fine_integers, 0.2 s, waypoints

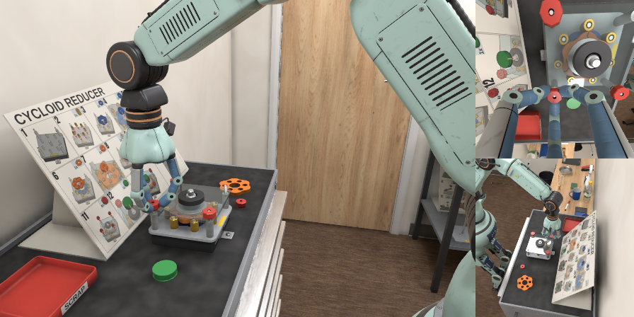R 521 -116 1052, -1 0 -100, -85 52 0, 19, tips 0 -17 145, 14 8 145, -16 9 145. Base. Camera 222 431 1380, 22 -90 -37, -97 -24 0
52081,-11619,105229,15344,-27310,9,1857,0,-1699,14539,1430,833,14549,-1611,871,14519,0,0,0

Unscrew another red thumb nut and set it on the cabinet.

52019,-11565,105374,10892,-29374,-10,2777,0,-2234,14574,1847,1062,14584,-2039,1107,14556,13,-8,-2
